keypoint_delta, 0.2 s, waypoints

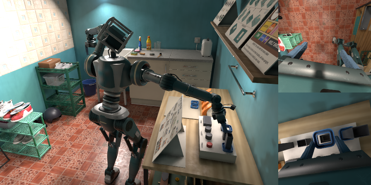R 514 723 997, 41 91 -11, -25 0 -97, 66. L -466 457 1861, 0 100 0, 87 0 -49, 110. Base. Camera 870, -1 43 90, 100 3 0

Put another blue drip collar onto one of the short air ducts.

R499507500498501491504501510 L500500500 B500500500
